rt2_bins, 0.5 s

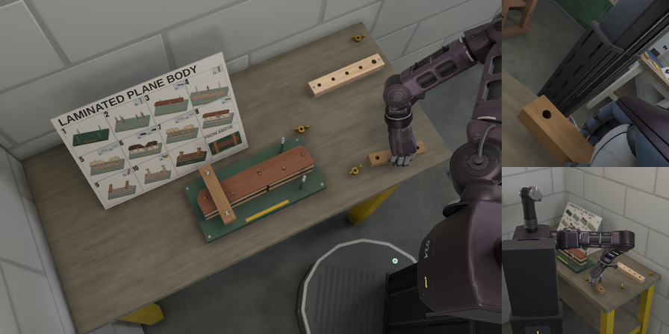R 117 -338 50, 0 0 -100, -51 86 0, 25, tips 14 20 104, 17 58 105, 3 57 105, -11 56 102, -23 53 92. Base. Camera 442 186 1177, 5 -35 -94, -99 -16 1

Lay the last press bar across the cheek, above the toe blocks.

0 180 144 152 128 129 55 224 127 128 128 128 128 128 128 128 128 128 128 128 128 128 128 128 128 128
